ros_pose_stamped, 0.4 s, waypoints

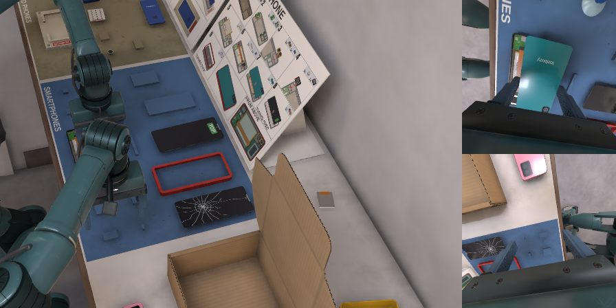R 330 -275 133, 0 -1 -100, -100 0 0, 92. L 362 7 40, 0 0 -100, 100 0 0, 75. Base. Camera 210 -1015 1151, 28 60 -75, 94 -35 8
right_pose: {position: {x: 0.3300, y: -0.2754, z: 0.1330}, orientation: {x: 0.706, y: -0.708, z: 0.002, w: 0.005}}
right_gripper: {position: 0.0919}
left_pose: {position: {x: 0.3618, y: 0.0065, z: 0.0401}, orientation: {x: -0.706, y: -0.708, z: 0.002, w: 0.000}}
left_gripper: {position: 0.0751}
base: {forward: 0.0000, left: 0.0000, turn_left: 0.000}

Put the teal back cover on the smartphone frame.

right_pose: {position: {x: 0.3301, y: -0.2754, z: 0.1329}, orientation: {x: 0.706, y: -0.708, z: 0.002, w: 0.005}}
left_pose: {position: {x: 0.3341, y: 0.0075, z: 0.0232}, orientation: {x: -0.705, y: -0.709, z: 0.004, w: 0.003}}
left_gripper: {position: 0.0711}
